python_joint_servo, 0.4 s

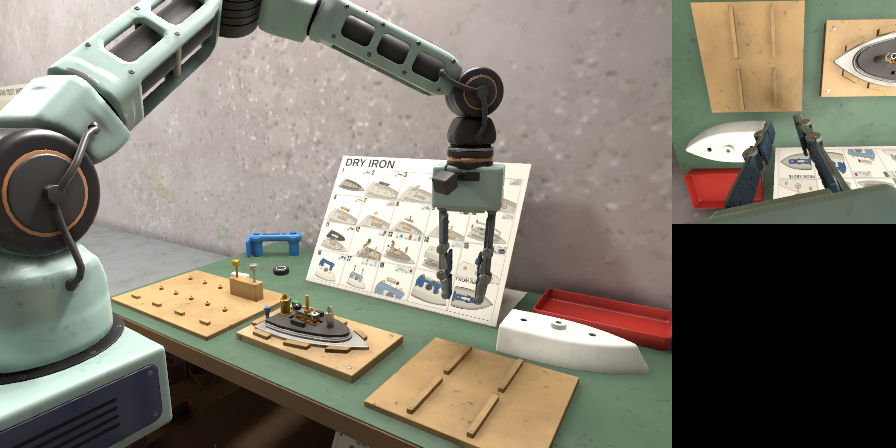R joints -13 50 -53 90 43 64 112, 534 -202 945, -1 0 -100, -29 96 0, 35. Torso joints 369. Base. Camera -108 -480 1204, 75 62 -23, 63 -78 -2
arm.servo_j([-0.219, 0.868, -0.931, 1.563, 0.747, 1.112, 1.958])
arm.gripper.move(0.035)
torso.move(0.369)
base.move(0.000, 0.000, 0.000)

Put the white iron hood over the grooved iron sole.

arm.servo_j([0.063, 1.063, -0.878, 1.105, 0.772, 1.289, 2.006])
